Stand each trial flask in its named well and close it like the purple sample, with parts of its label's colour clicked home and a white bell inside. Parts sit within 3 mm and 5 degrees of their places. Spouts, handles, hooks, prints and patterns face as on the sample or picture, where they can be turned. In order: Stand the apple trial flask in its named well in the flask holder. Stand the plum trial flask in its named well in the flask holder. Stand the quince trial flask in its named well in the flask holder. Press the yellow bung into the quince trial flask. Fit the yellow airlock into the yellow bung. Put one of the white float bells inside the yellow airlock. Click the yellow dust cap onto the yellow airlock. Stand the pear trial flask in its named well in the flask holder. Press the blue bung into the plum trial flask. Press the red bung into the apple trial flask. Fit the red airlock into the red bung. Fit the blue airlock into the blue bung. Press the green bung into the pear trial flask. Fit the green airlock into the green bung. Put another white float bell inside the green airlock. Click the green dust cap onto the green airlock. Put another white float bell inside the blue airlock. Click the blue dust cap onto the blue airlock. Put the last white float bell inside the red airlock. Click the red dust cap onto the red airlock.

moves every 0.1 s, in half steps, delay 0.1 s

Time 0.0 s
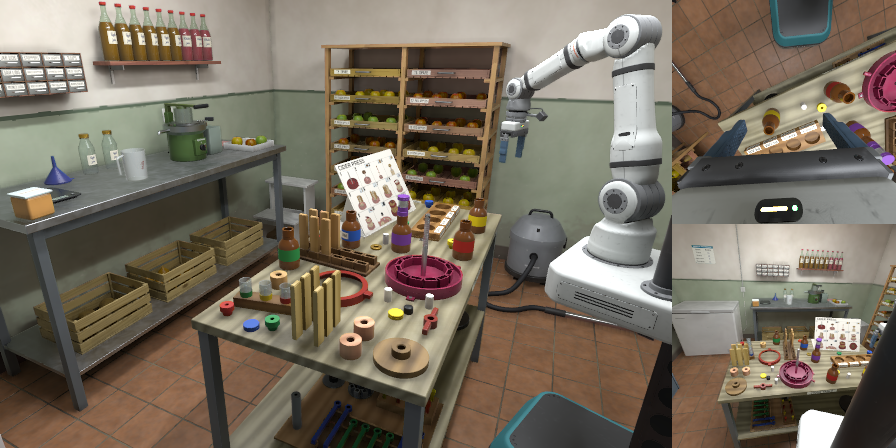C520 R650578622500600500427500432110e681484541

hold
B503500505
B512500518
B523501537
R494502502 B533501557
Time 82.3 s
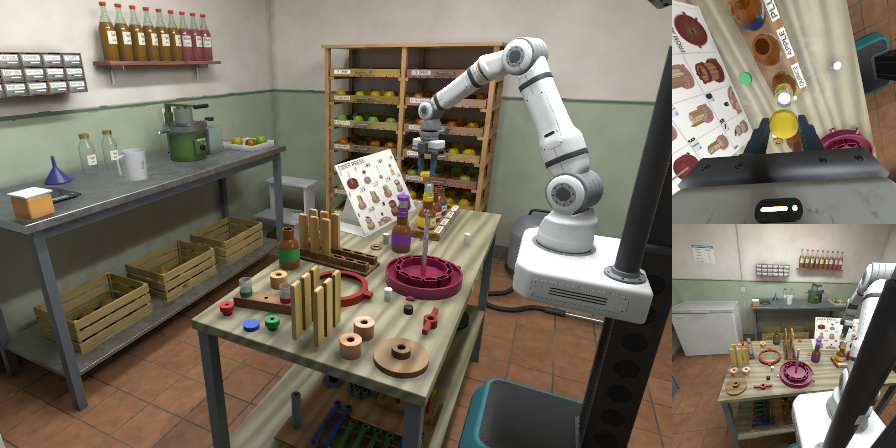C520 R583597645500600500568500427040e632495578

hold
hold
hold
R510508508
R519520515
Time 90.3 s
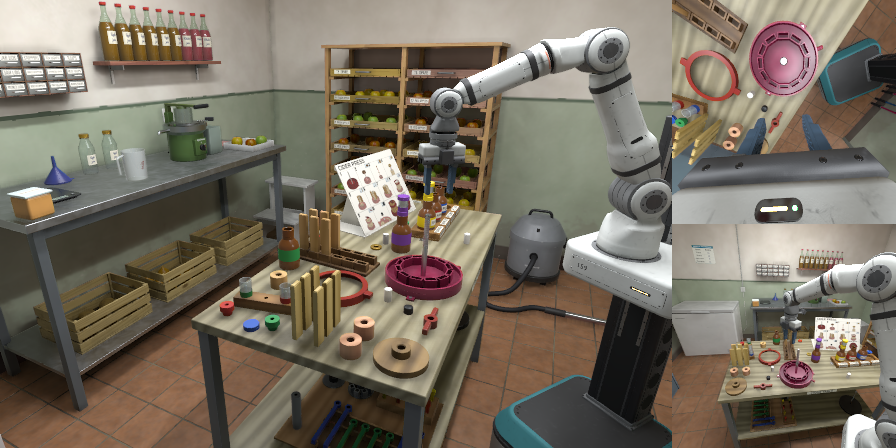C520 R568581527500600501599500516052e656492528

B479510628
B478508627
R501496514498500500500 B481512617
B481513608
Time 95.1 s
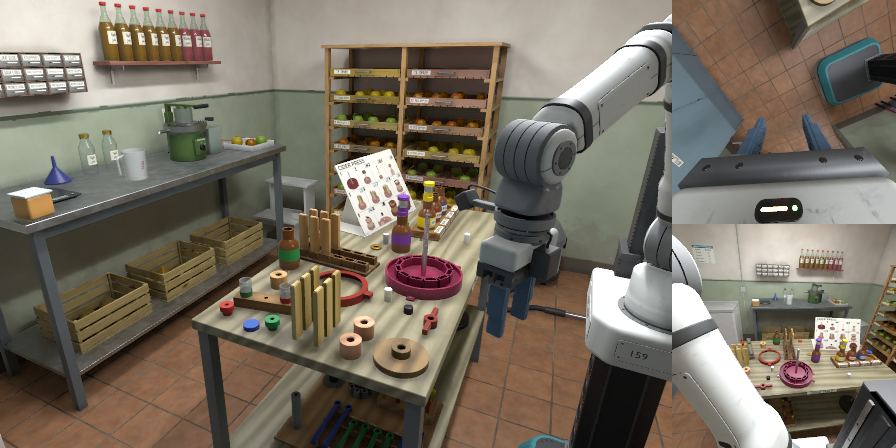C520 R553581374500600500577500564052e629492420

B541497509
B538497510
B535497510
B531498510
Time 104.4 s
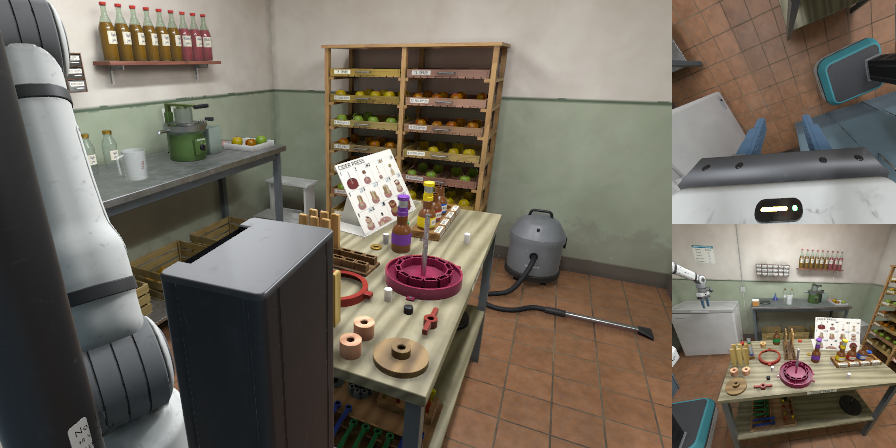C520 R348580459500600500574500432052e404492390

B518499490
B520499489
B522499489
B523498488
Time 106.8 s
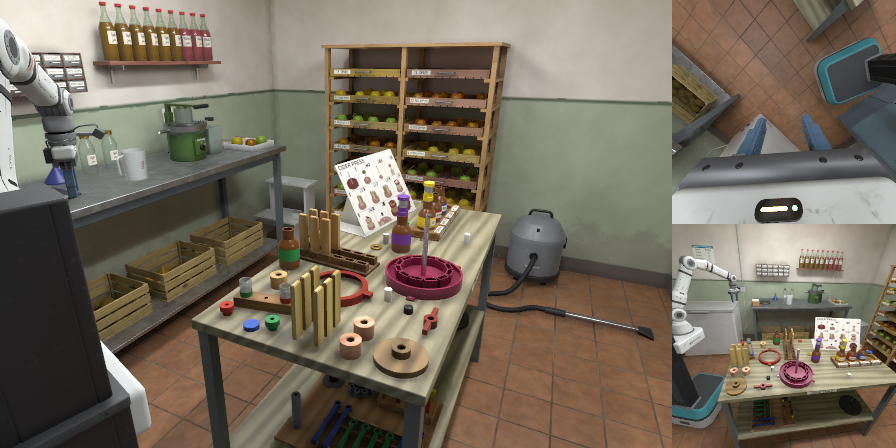C520 R323580533500600500543500410052e350492447

B554492472
B555491472
B557491472
B558491472
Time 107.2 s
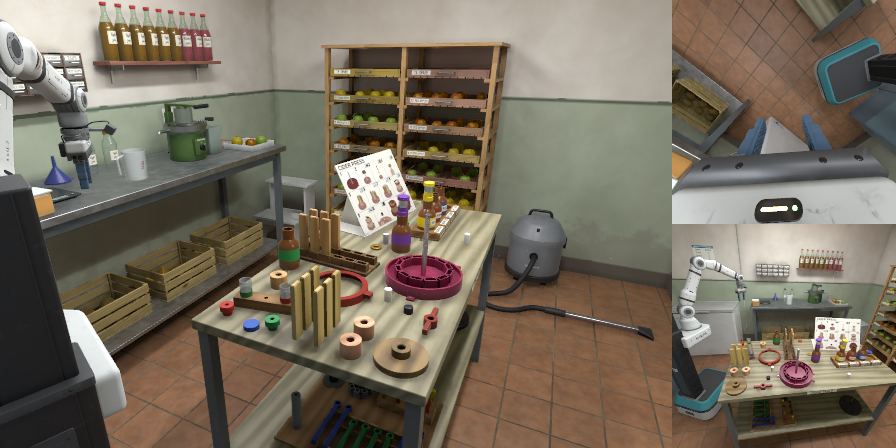C520 R322580553500600500534500406052e339492464

B559490470
B559490469
B560489469
B561489469
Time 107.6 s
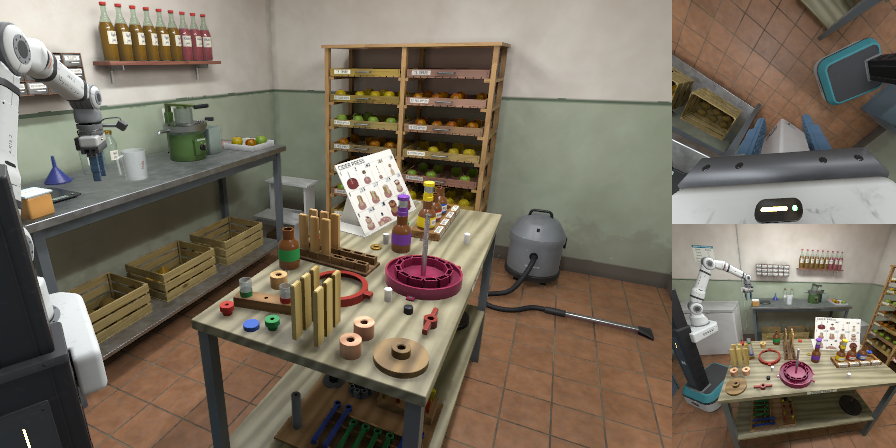C520 R321580574500600500525500403052e330492484

B562489469
B562488468
B562488468
B563487468
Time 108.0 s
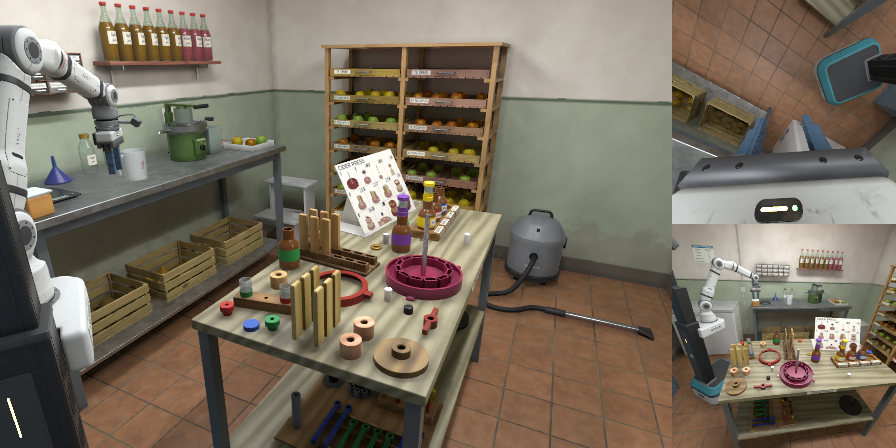C520 R323580595500600500515500401052e323492505

B564487469
B564487467
B564487467
B563486467
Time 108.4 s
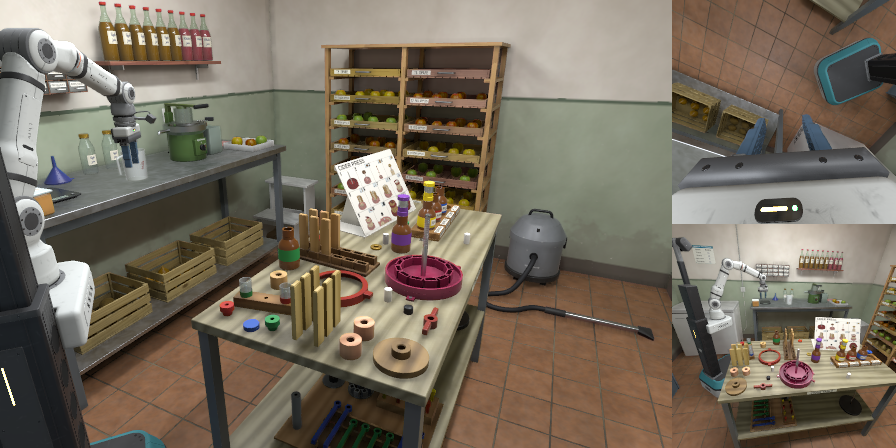C520 R327580617500600500504500400052e317492527

R502500500 B563486468
B562485468
B562485469
B561484469
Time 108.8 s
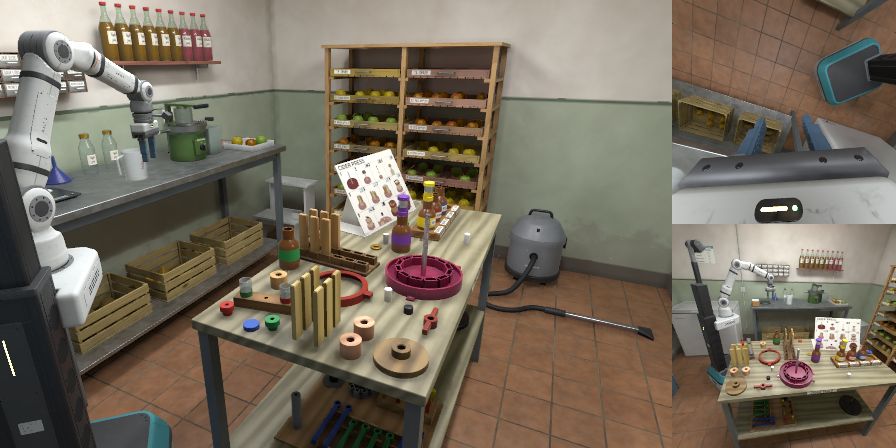C520 R334580639500600500494500400052e314492550

B561484469
B560484469
B560483470
B559483470
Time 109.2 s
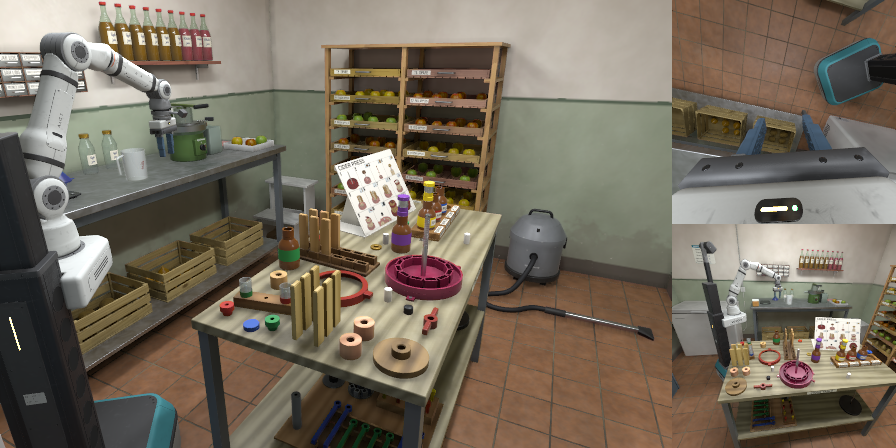C520 R342580659500600500483500401052e314492573

B558482471
B556482471
B555481472
B554481473
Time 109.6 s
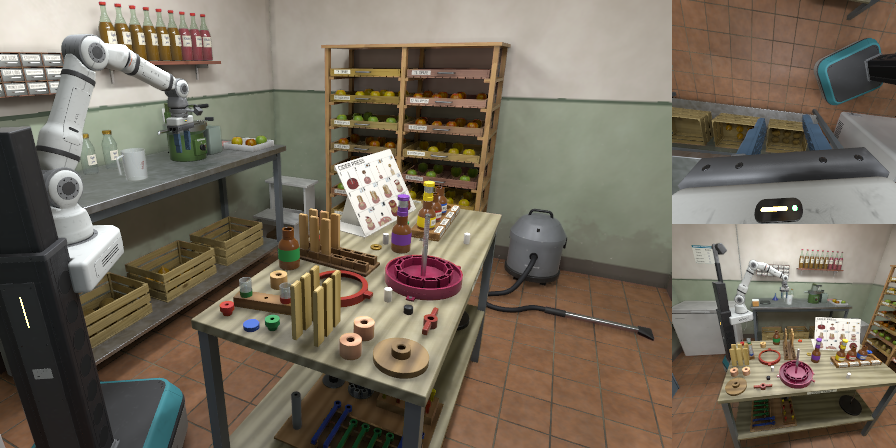C520 R352580678500600500474500404052e315492595

B553480474
B552480474
B551479475
B550479477
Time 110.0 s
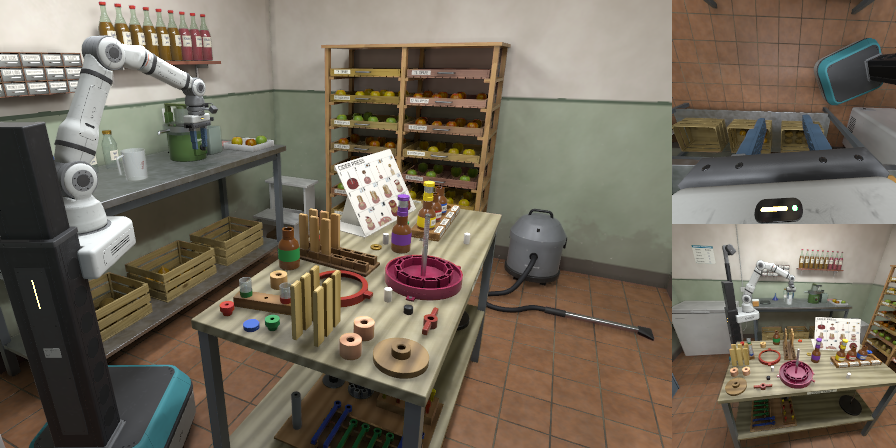C520 R363580694500600500465500406052e319492615

B548479477
B547478477
B545478478
B544478480
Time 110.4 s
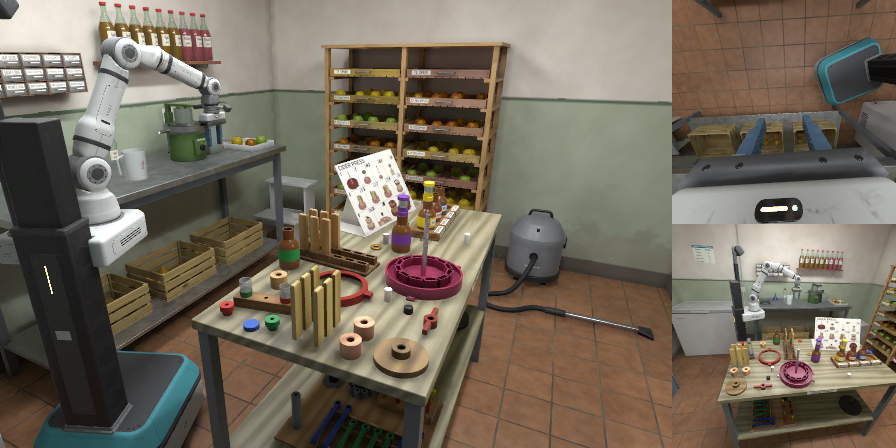C520 R375580708500600500457500410052e323492633

B542477482
B541477483
B539477484
B537476485
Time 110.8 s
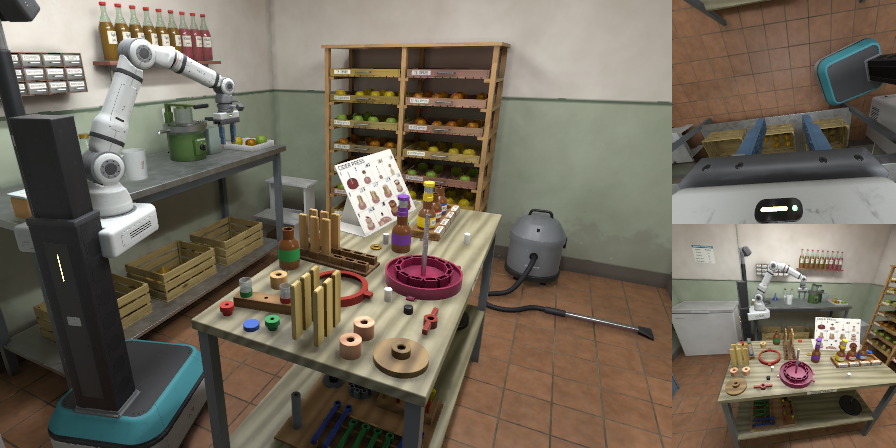C520 R386580720500600500450500414052e329492650

B535476486
B534476487
B532475488
R500500502 B530475489
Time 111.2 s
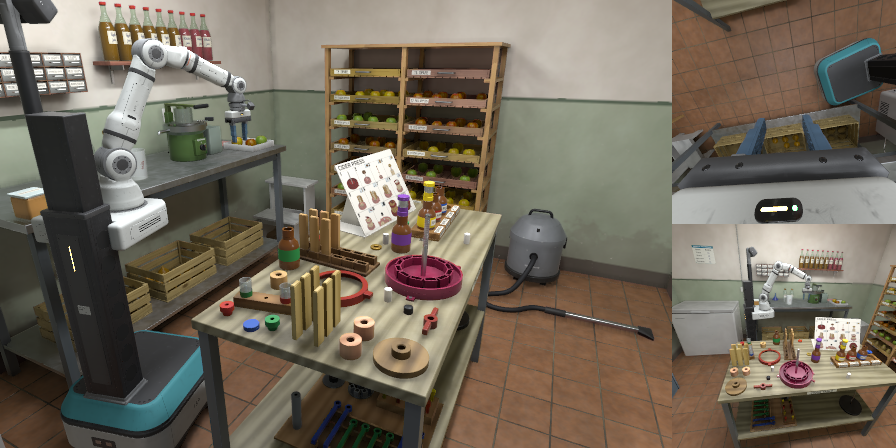C520 R396580729500600500444500417052e335492663

B528475491
B526474493
B524474494
B523474496
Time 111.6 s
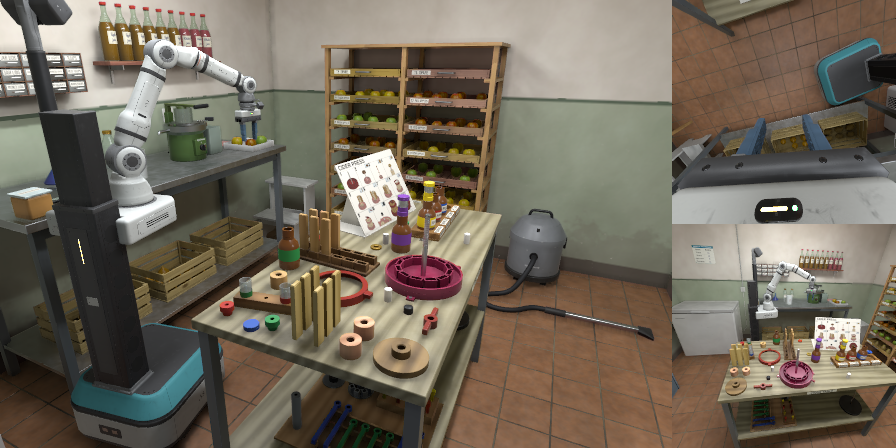C520 R405580736500600500440500420052e341492674

B521473498
B518473499
B516473501
B514473503
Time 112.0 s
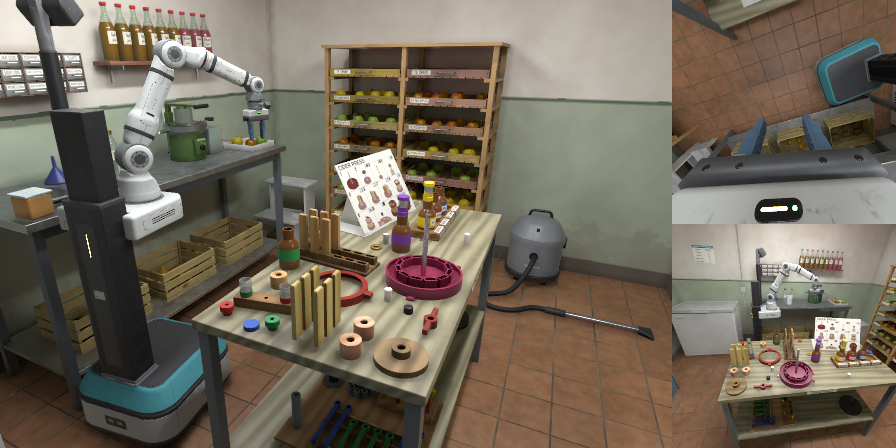C520 R412580741500600500436500423052e346492682

B512472504
B510472505
B508472507
B506472509
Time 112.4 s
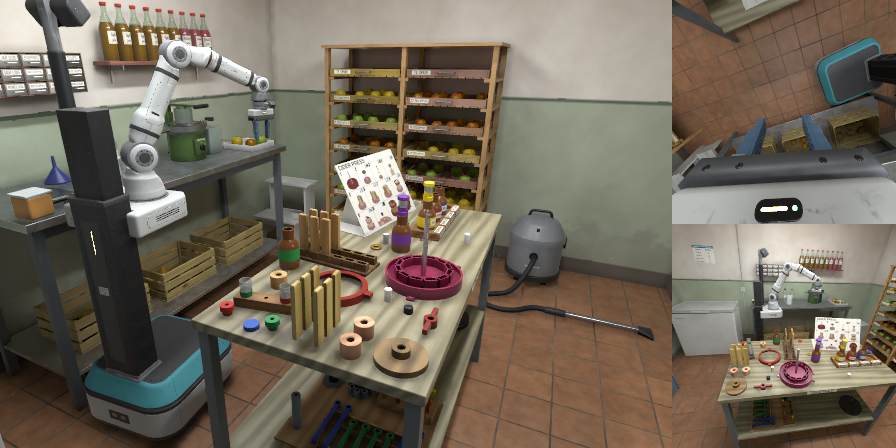C520 R417580744500600500434500425052e349492688

B504471510
B503471510
B501471509
hold
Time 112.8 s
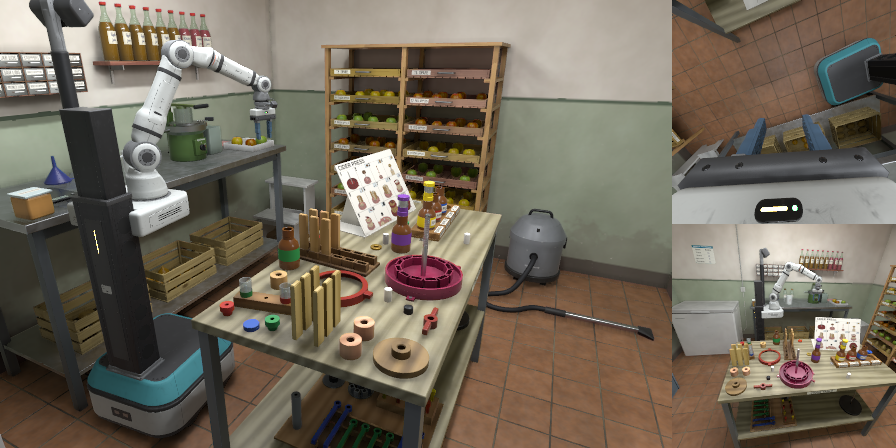C520 R419580746500600500434500425052e350492690

hold
hold
B499499501
B495495503
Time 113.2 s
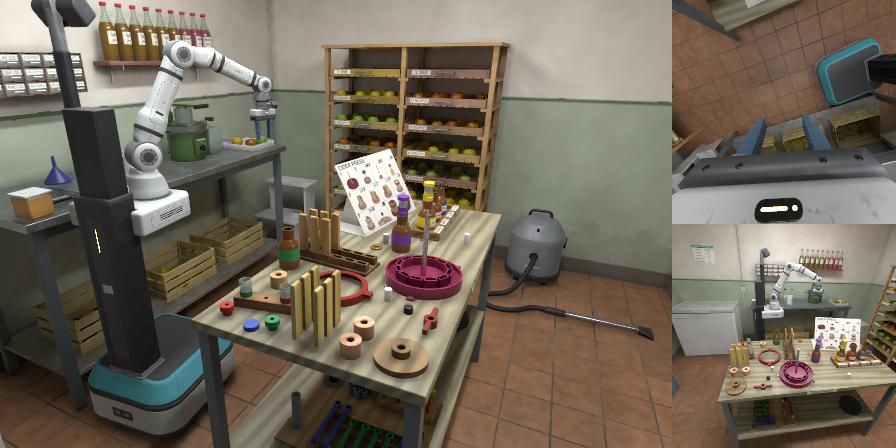C520 R418581748500600500435500424052e350492691

B491492505
B491492504
hold
B494493502
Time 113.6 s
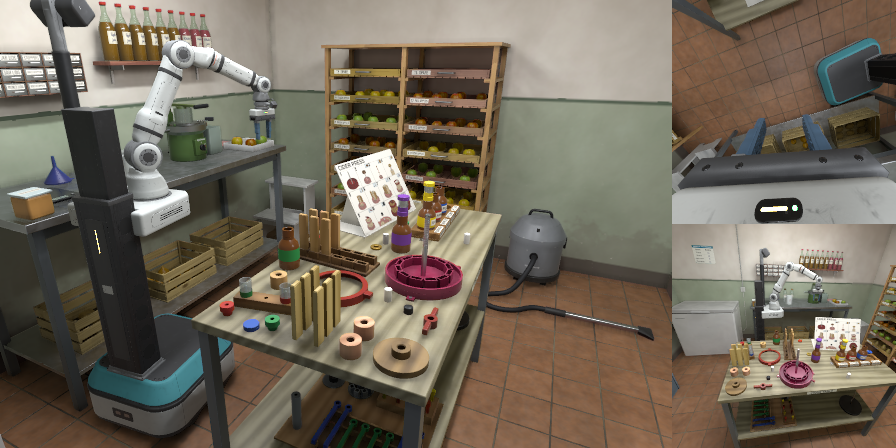C520 R418581748500600500435500424052e350492691

B494493502
hold
B495493501
hold
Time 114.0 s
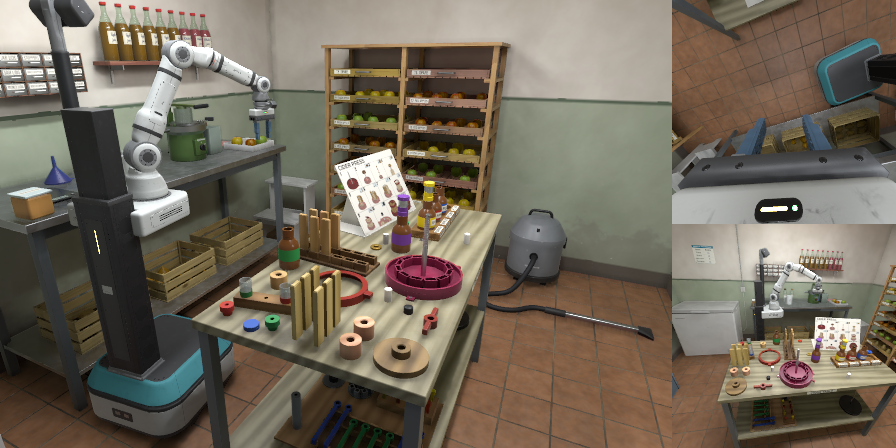C520 R417581748500600500435500424052e350492691

B497493501
hold
B500500500
hold
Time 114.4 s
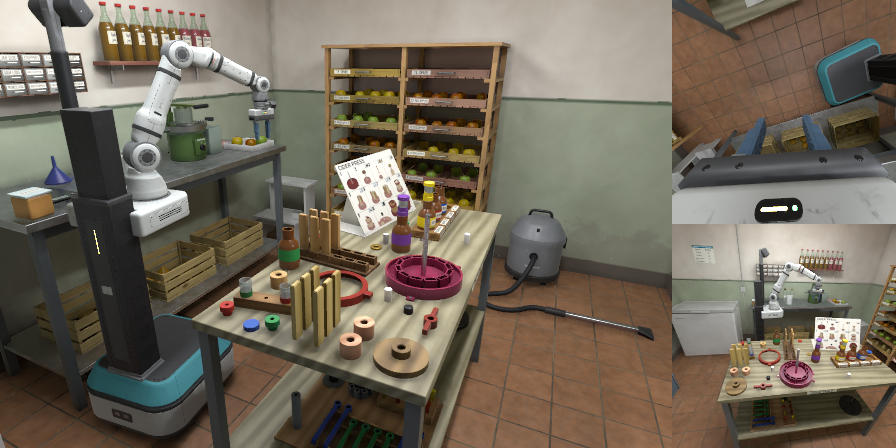C520 R417581747500600500435500424052e349492690

hold
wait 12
B498500500
B494500500
B489500500
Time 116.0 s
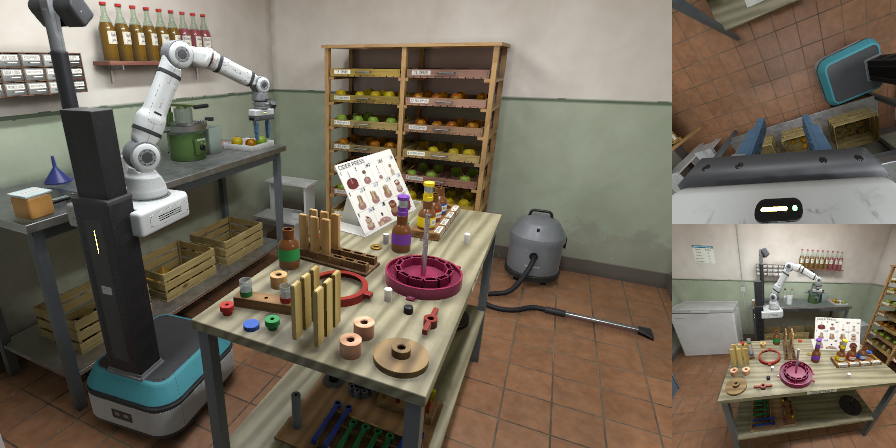C520 R417581747500600500435500424052e349492690

hold
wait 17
B501500500
B500500500
hold
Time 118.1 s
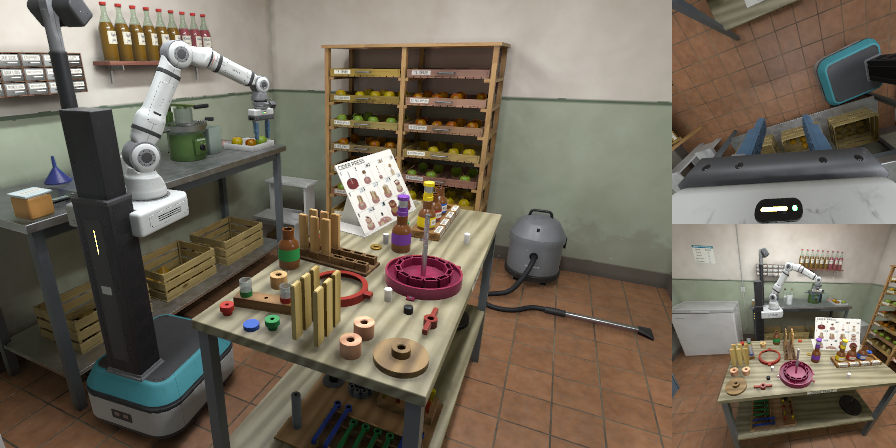C520 R417580747500600500435500424052e349492690

hold
hold
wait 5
B500500493
B500500480
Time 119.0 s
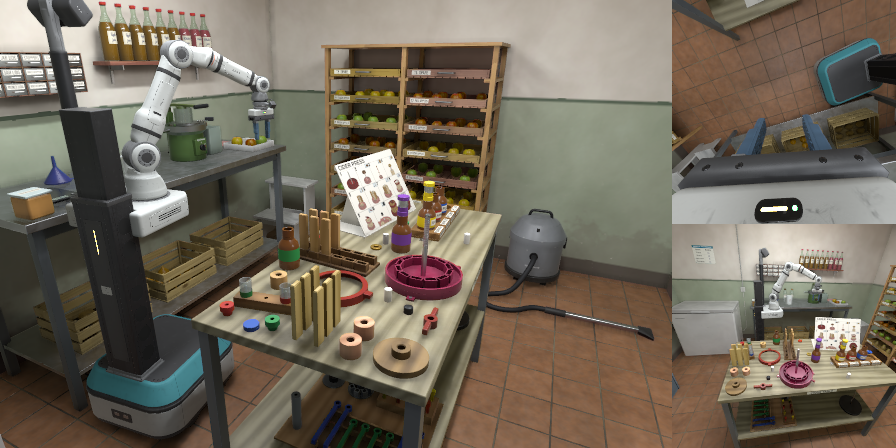C520 R417581747500600500435500424052e349492690

R498498500 B500500469
R502500498 B500500467
B500499475
hold
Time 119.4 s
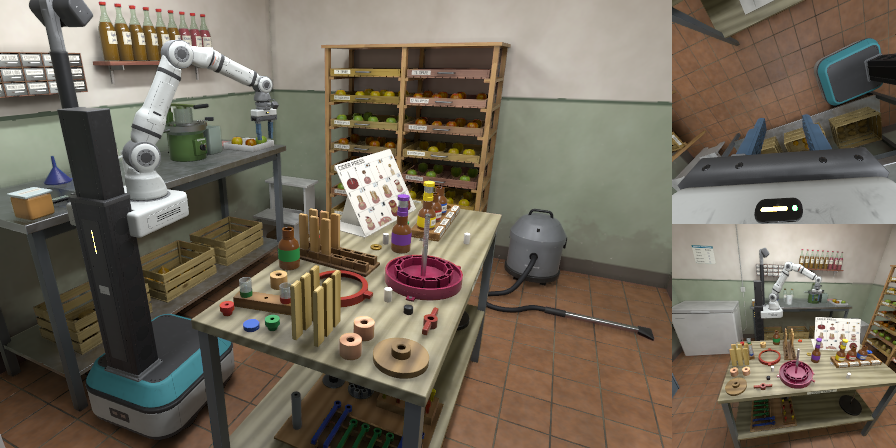C520 R421580741500600500432500427052e351492688

R498500502
hold
hold
hold
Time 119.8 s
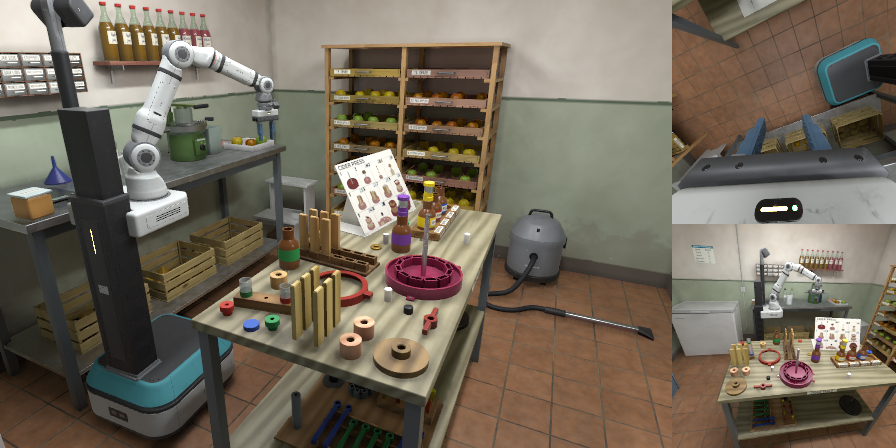C520 R422581740500600500430500428052e352492687

hold
hold
hold
B500500500
B498500500
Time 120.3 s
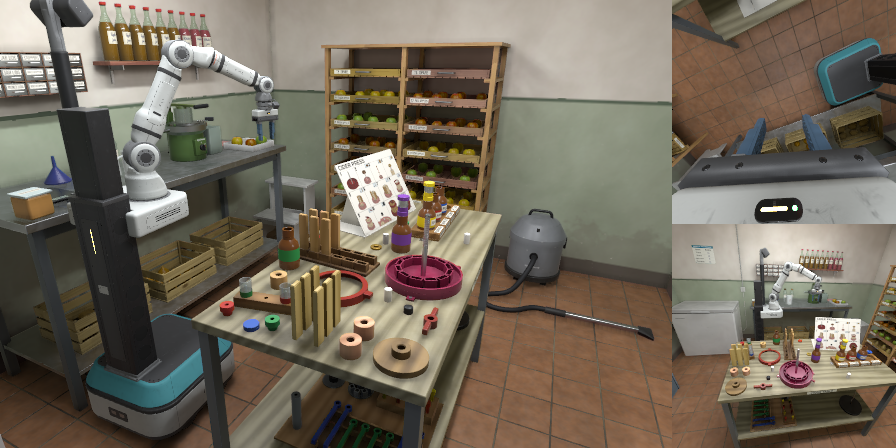C520 R422580740500600500430500428052e352492687

B494500500
B488500501
B482500501
B476500501
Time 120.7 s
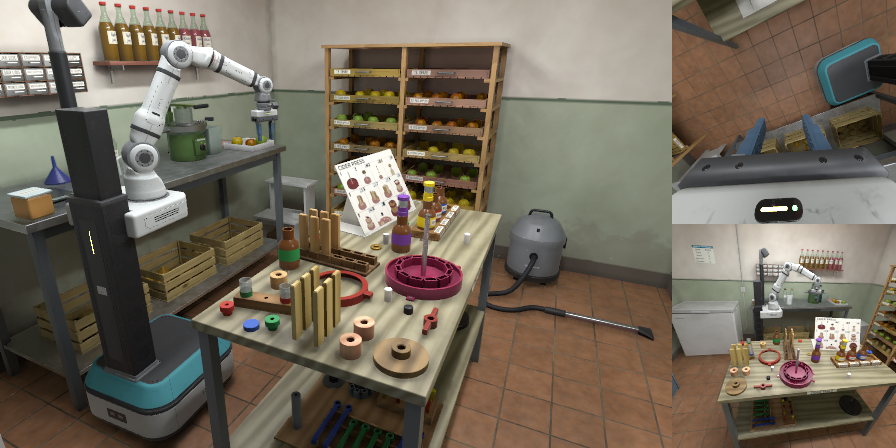C520 R421581738500600500430500428052e351492685

B470500501
B464500501
B459501501
B455501501
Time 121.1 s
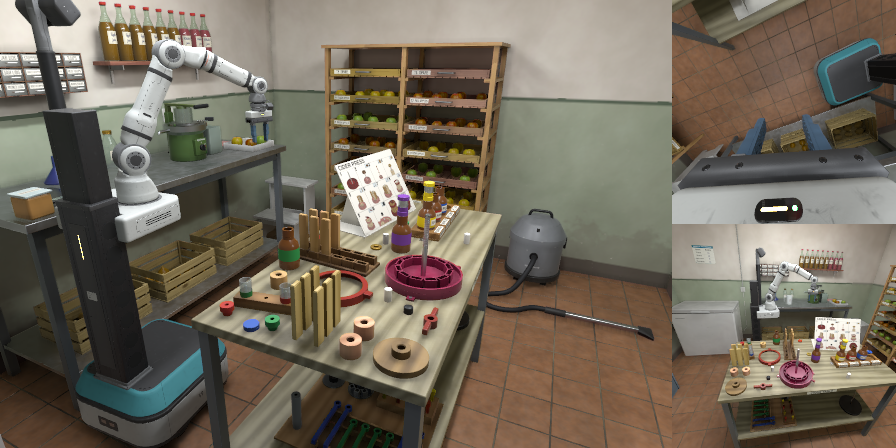C520 R416581728500600500431500428052e346492674

B451501502
B446501503
B443500504
B440500505
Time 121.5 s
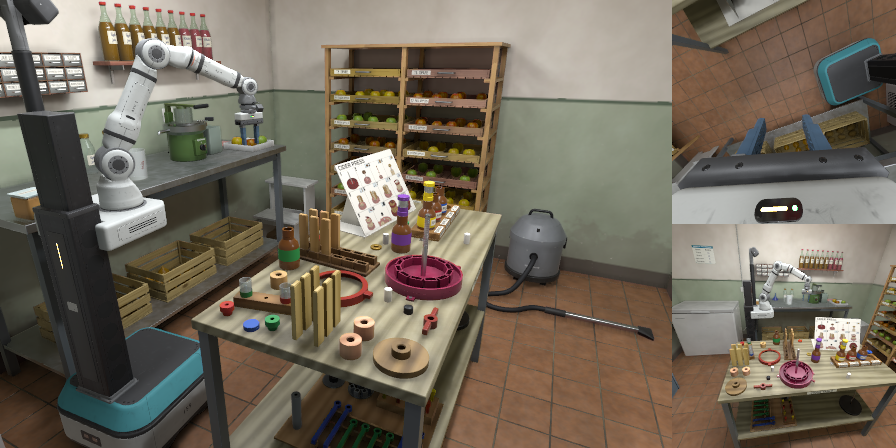C520 R408581710500600500431500428052e338492656

B438500504
B436501504
B435501505
B434500506
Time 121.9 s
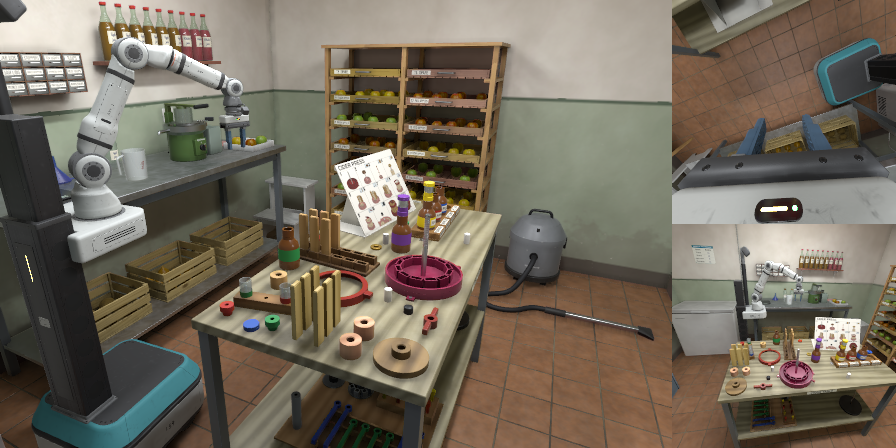C520 R398580687500600500431500427052e328492633

B433500506
B434500506
B436501505
B438501505
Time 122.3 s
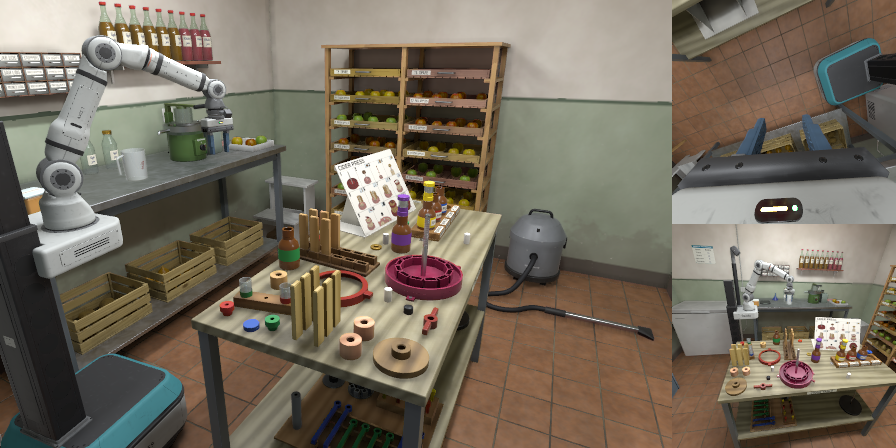C520 R386580663500600500432500427052e317492609

B439500505
B442500506
B445500506
B449500506
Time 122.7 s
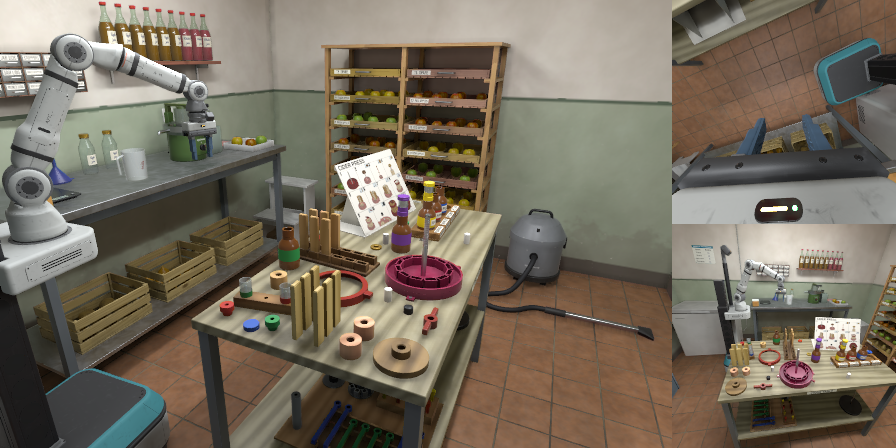C520 R376580641500600500433500426052e307492586

B454500506
B459500506
B463500506
B468500506
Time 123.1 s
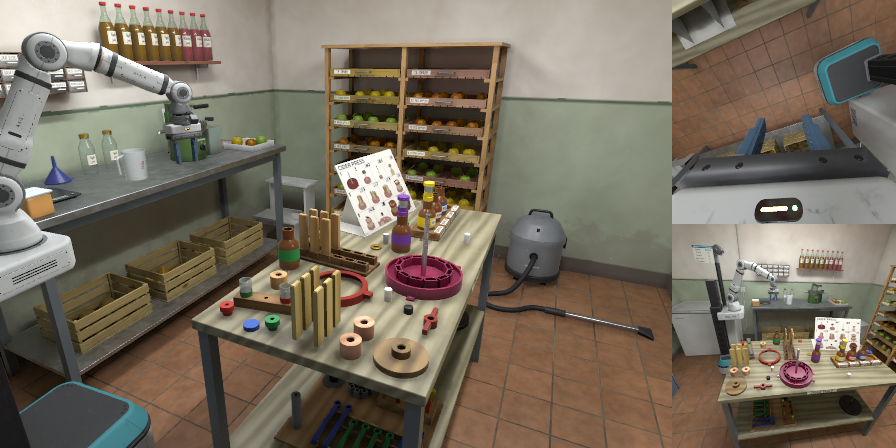C520 R369580623500600500433500426052e300492568

B475500505
B481500505
B486500505
B492500505
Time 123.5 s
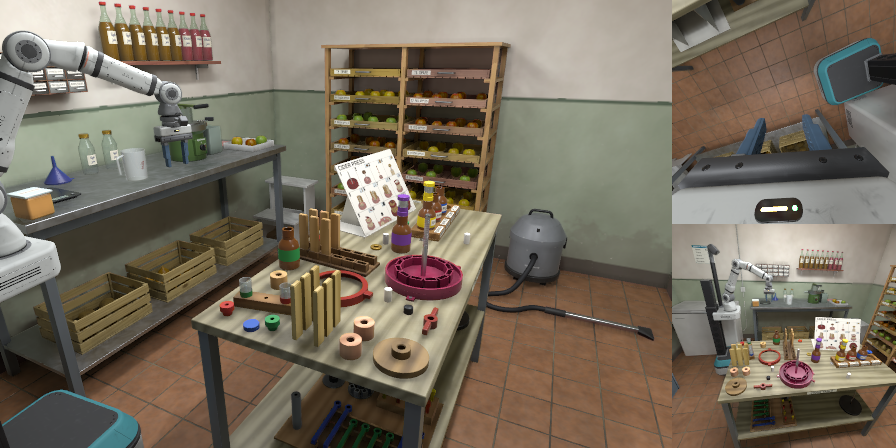C520 R364580613500600500433500426052e296492558

hold
hold
hold
hold
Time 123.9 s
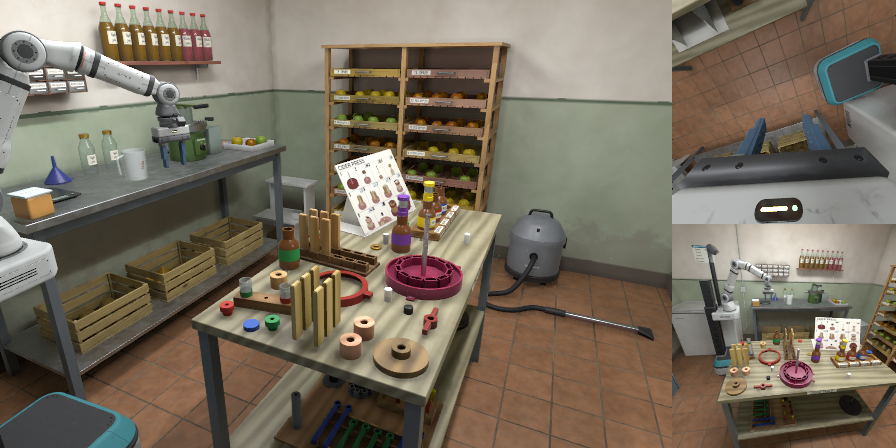C520 R364580612500600500433500426052e295492556

hold
hold
hold
hold
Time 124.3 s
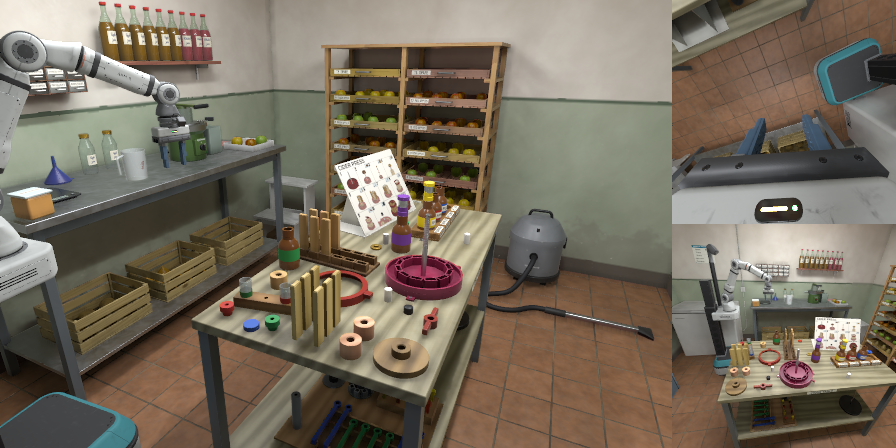C520 R364580612500600500433500426052e295492556

B500500500
B501500499
B504500498
B507500497
B510500495
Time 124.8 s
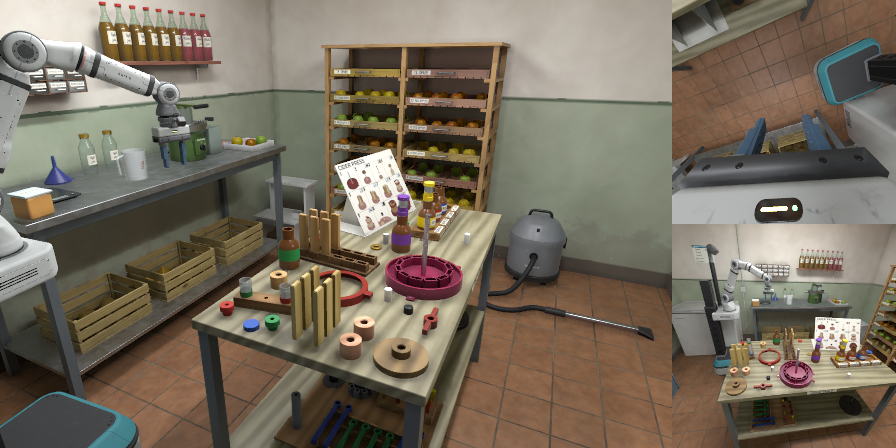C520 R364580612500600500433500426052e295492557

B513500493
B517500490
B520500487
B523499484
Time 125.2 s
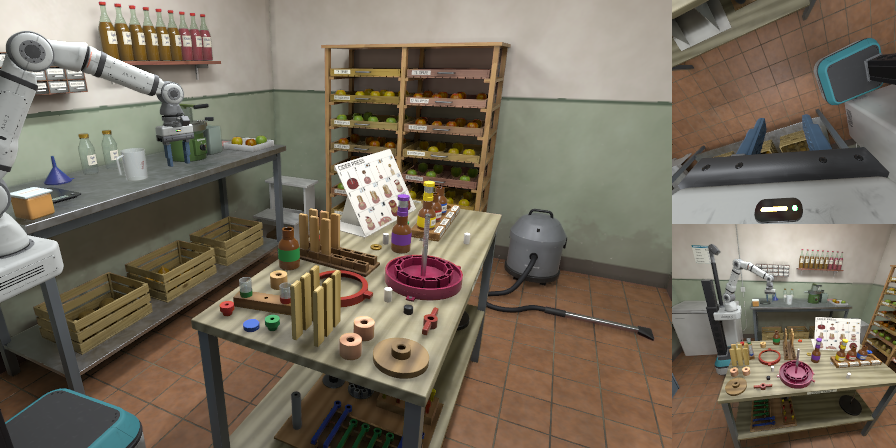C520 R366580617500600500433500426052e297492562

B525499483
B528499483
B531498482
B534498481
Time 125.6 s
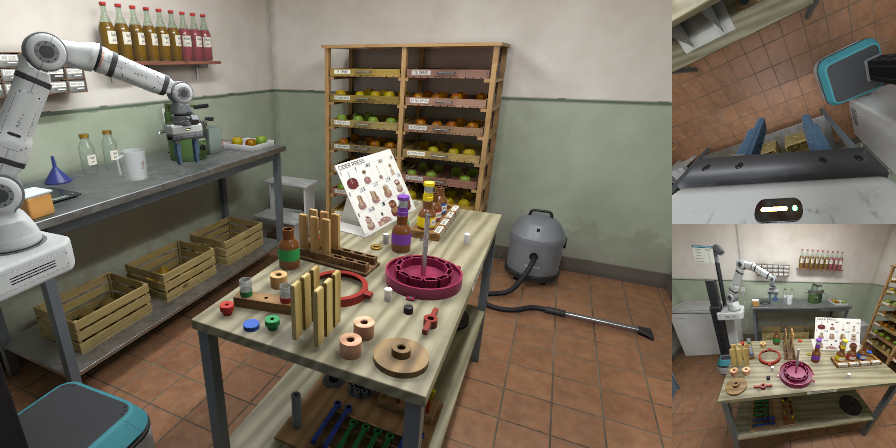C520 R372580623500600500431500428052e302492570

B536498481
B539497482
B541497482
B543497483
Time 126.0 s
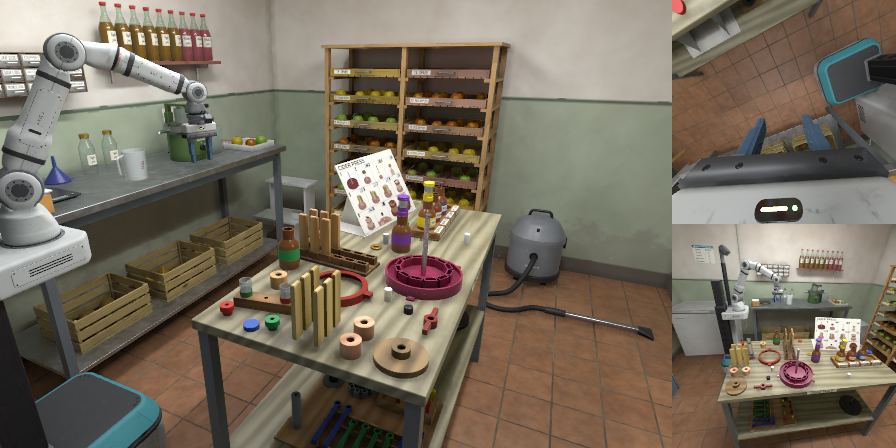C520 R382580631500600500428500431052e310492581

B545497484
B548496484
B549496485
B550496486
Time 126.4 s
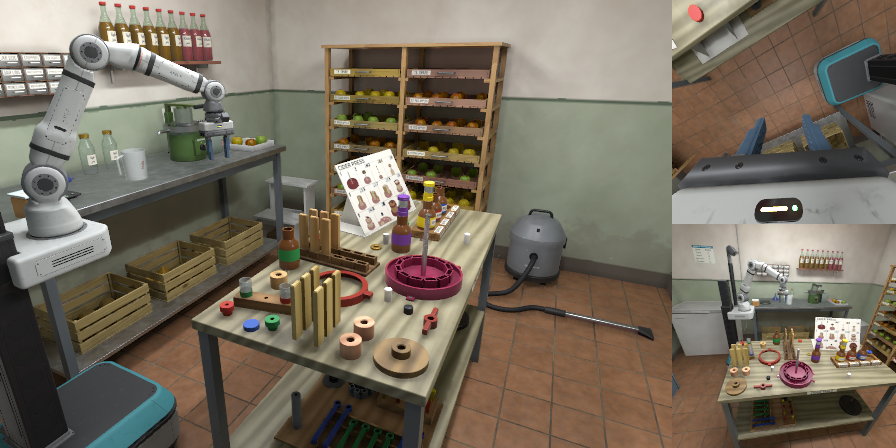C520 R396580641500600500424500435052e321492595

B552496487
B554496486
B555496485
B556496484
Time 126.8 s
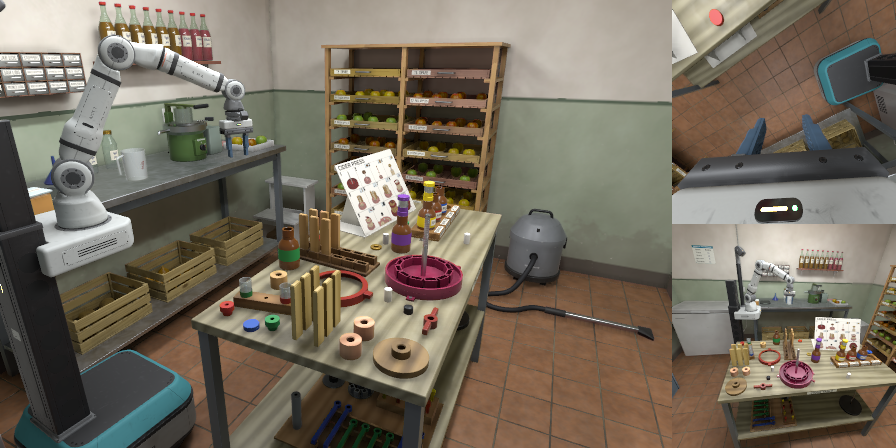C520 R411580652500600500420500439052e333492611

B557495483
B557495483
B557495483
B558495484
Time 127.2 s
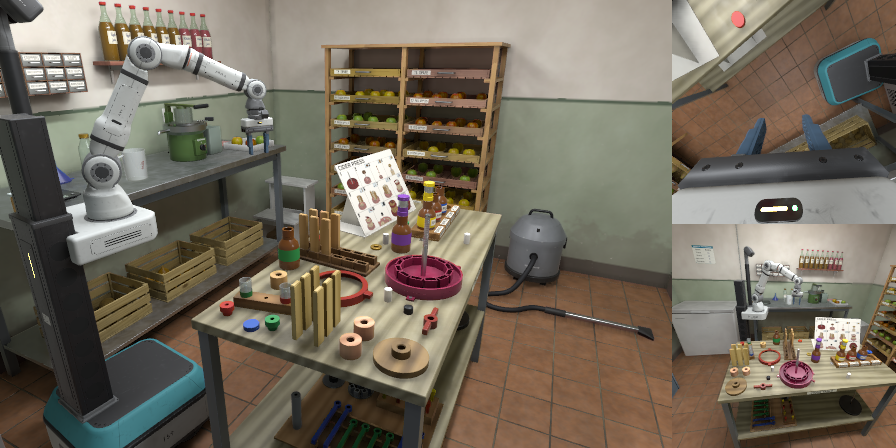C520 R428580664500600500417500444052e348492627

B558494484
B559494484
B559494485
B559494486
